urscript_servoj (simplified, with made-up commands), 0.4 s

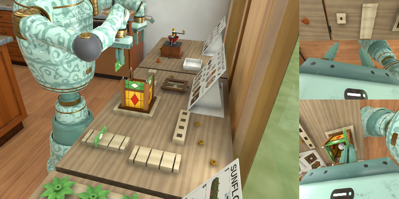R joints 89 22 -78 119 135 -128 52, 349 -52 1072, -1 -2 -100, -100 1 1, 3. L joints 97 94 -93 133 123 -108 -121, 305 400 1041, 1 1 -100, -24 -97 -2, 64. Torso joints 375. Base. Camera 736 -993 1468, -21 83 -51, 97 26 3
right: servoj([1.5446, 0.3878, -1.3668, 2.0774, 2.3565, -2.2267, 0.9081])
right: rq_move(249)
left: servoj([1.6957, 1.6476, -1.6231, 2.3236, 2.1403, -1.8881, -2.1063])
left: rq_move(106)
set_torso([0.375])
set_base([0.000, 0.000, 0.0000])

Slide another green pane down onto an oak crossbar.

right: servoj([1.4673, 0.1765, -1.3927, 1.8759, 2.2165, -2.2092, 0.8876])
right: rq_move(255)
left: servoj([1.6953, 1.6479, -1.6242, 2.3246, 2.1383, -1.8849, -2.1071])
set_base([0.000, 0.000, 0.0002])
